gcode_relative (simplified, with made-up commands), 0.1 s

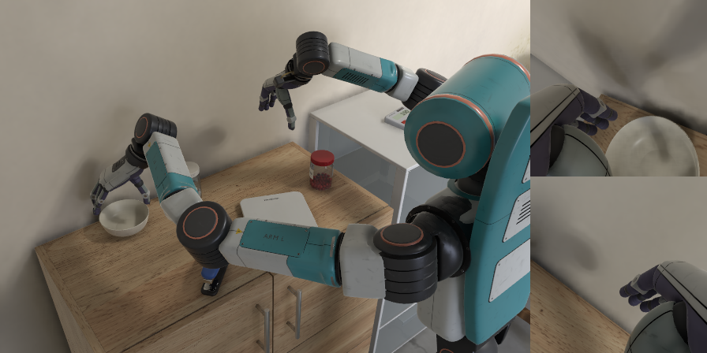R 625 8 1033, 0 0 -100, 100 0 0, 93, tips 15 -10 122, 21 103 119, 4 105 123, -13 105 119, -28 101 98. L 722 402 885, -1 0 -100, -47 -88 1, 93, tips 15 10 122, 21 -103 119, 4 -105 123, -13 -106 119, -28 -102 98. Camera -285 720 1670, 65 -49 -58, -60 -80 -1

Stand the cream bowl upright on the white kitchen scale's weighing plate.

T2 G91 G1 X0.0 Y0.0 Z-0.6
